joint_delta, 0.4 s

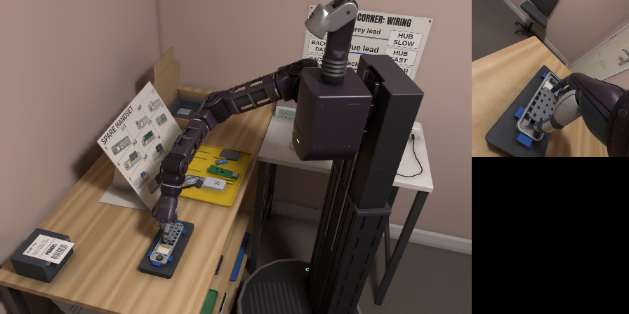R joints 63 17 -90 78 71 -41 -8, 498 82 57, 0 -1 -100, 35 94 -1, 44, tips 12 1 105, 13 78 106, 5 38 53, -9 36 47, -18 35 43. Torso joints 713. Base. Camera 410 964 1003, -9 -79 -60, -100 9 4

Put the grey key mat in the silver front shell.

R487498498491491517491485t501510500i500490501m500500501r500500500l500500500 B500500500
